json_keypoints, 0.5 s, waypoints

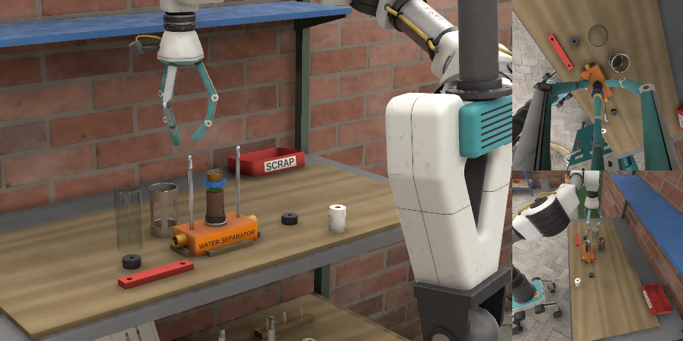R 629 -59 235, 0 0 -100, 33 -94 0, 36, tips 0 -24 199, 21 12 199, -21 12 199. Base. Camera -491 1066 637, 61 -74 -29, -77 -64 -1
{"arm": {"points": [628.9, -59.0, 354.9, 620.1, -32.3, 235.0, 638.7, -84.8, 234.9], "thumb": [0.0, -24.3, 199.0], "index": [20.8, 12.4, 199.3], "middle": [-21.0, 12.1, 199.1]}, "base": [0.0, 0.0, 0.000]}

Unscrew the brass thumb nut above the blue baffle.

{"arm": {"points": [589.9, -104.4, 297.4, 588.5, -75.1, 177.5, 590.9, -132.9, 177.3], "thumb": [0.0, -25.6, 199.2], "index": [22.0, 13.2, 199.7], "middle": [-22.2, 12.4, 199.6]}, "base": [0.1, 0.0, 0.000]}
